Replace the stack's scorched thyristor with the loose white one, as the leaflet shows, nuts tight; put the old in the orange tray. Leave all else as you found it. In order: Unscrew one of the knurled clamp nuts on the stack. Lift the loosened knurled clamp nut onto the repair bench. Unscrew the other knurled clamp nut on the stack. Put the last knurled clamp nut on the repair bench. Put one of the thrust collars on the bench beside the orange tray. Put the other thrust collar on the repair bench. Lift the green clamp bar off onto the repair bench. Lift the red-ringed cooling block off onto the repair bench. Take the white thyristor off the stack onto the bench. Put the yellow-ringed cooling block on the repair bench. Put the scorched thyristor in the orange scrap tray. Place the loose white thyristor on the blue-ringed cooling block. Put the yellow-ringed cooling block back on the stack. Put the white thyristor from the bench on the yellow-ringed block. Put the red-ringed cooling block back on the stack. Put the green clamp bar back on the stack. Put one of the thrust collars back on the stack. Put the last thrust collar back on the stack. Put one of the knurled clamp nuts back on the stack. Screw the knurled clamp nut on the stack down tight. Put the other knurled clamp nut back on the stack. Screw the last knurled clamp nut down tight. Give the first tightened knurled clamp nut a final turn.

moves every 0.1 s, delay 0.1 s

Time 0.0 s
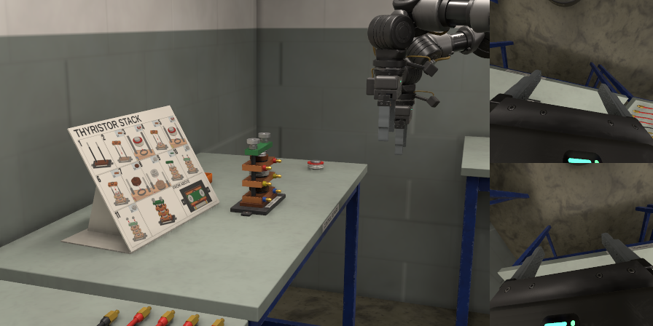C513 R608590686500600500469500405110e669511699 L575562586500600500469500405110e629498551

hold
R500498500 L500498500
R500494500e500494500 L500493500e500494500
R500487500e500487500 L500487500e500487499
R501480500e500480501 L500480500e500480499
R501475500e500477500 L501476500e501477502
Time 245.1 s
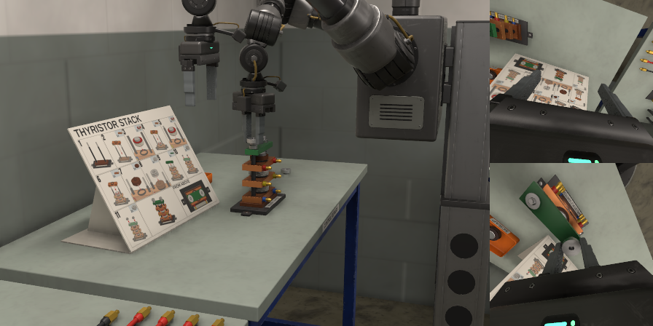C513 R504578652500600500563500423032e521488708 L475544592500600500469500405110e504461539

R500499500500537500509
hold
R500499500500503500500
hold
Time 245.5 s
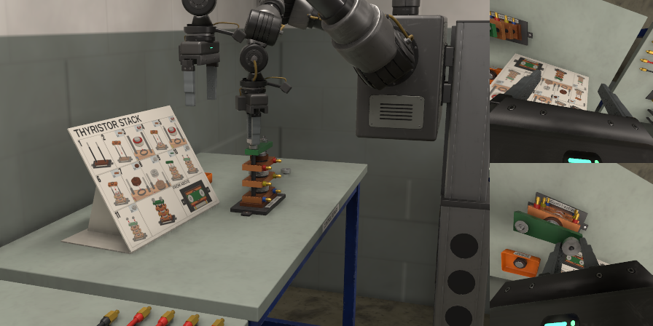C513 R504578652500600500525500403032e521488708 L475544592500600500469500405110e504461539

hold
hold
hold
R500500500500496500500
R500500501500478500500e502493497
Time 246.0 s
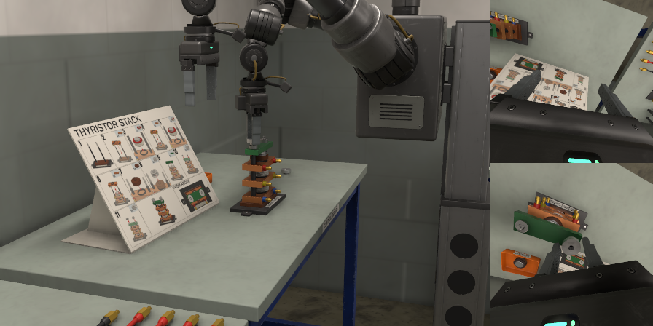C513 R504578652500600500525500403041e521488708 L475544593500600500469500405110e504461539

R501500501500457500500
R501500500500443500500
R501500500500440500500e505488494
R500500500500441500500
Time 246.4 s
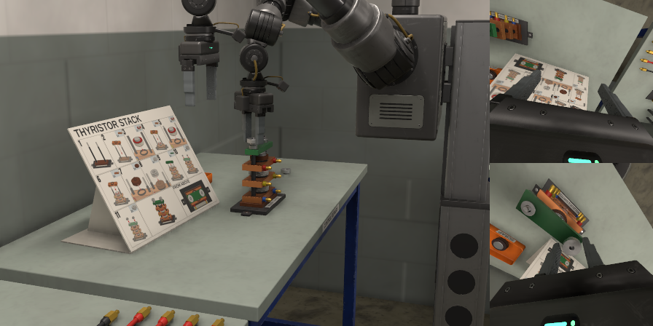C513 R504578653500600500567500426041e521485707 L475544593500600500469500405110e504461539

R500500500500441500500
R500500500500440500500e504489493
R500499500500440500500
R500499501500440501500
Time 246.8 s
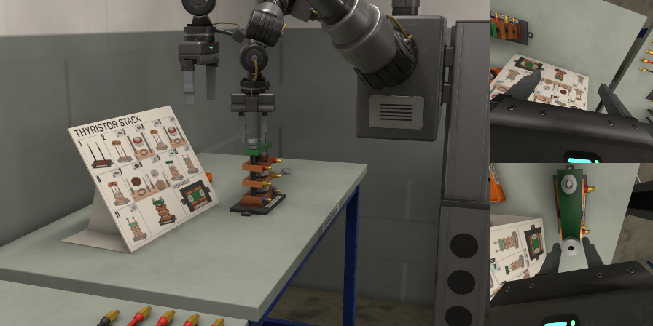C513 R504578652500600500600500498041e523481705 L475544593500600500469500405110e504461539

R500500500500441500500e506487493
R500500500500440500500
R501500500500440500500
R501499500500440500500
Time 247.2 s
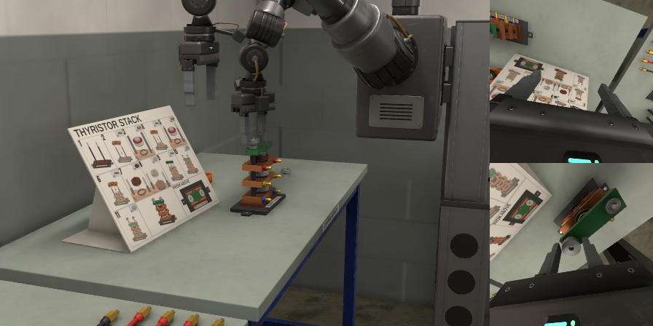C513 R504578652500600500571500571041e526476701 L475544593500600500469500405110e504461539

R500500500500441500500e507487491
R500500500500441500500
R500500500500441500500
R500499500500441500500e501498499
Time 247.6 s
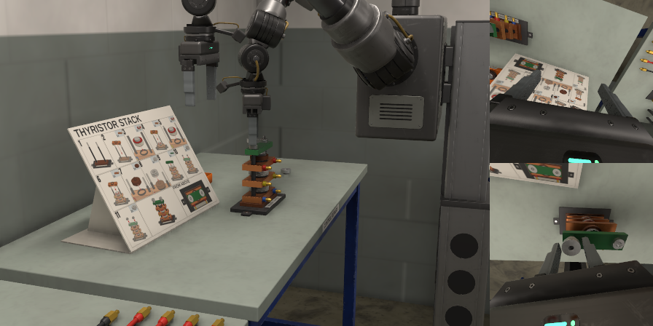C513 R504578652500600500497500600041e528471698 L475544593500600500469500405110e504461539

R500500501499441500500
R500500500499440500500e499501503
R500500501500440500500
R500499500500441500500e499502502
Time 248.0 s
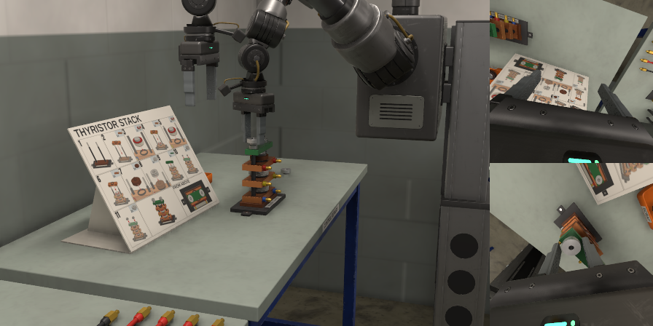C513 R504578653500600500426500567041e528470697 L475544593500600500469500405110e504461539

R500499500500440500500
R500500499500440500500e499502502
R500500501500440500500e500500500
R500500500500440500500
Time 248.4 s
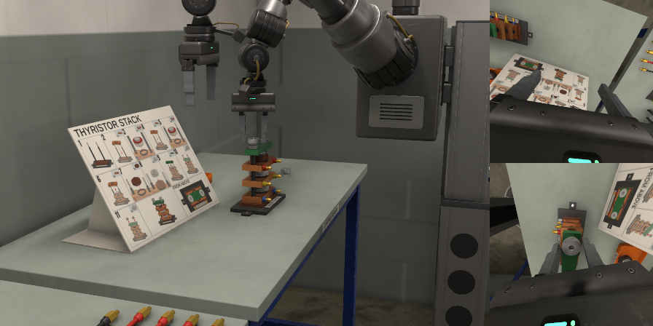C513 R504578653500600500400500493041e529470697 L475544592500600500469500405110e504461539

R500500501500441500500e500500501
R501500500500440500500
R501500499500441500500
R500500500500440500500
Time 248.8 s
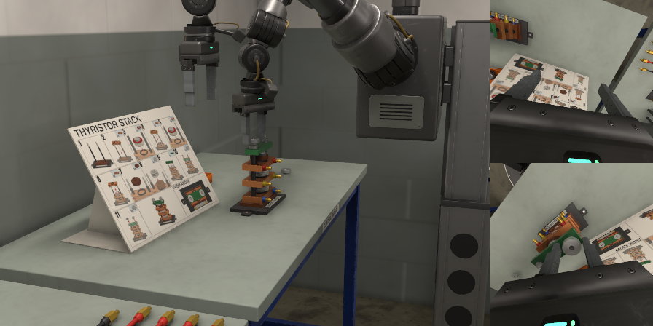C513 R504578652500600500437500423041e529470697 L475544592500600500469500405110e504461539

R500500500500445500500
R500499500500463500500
R500499501500483500500
hold
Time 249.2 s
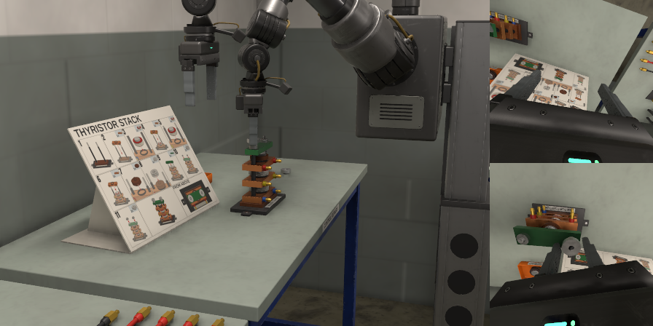C513 R504578652500600500502500400041e531467694 L475544592500600500469500405110e504461539

hold
hold
R500500500500501500486
R500500500500504500500
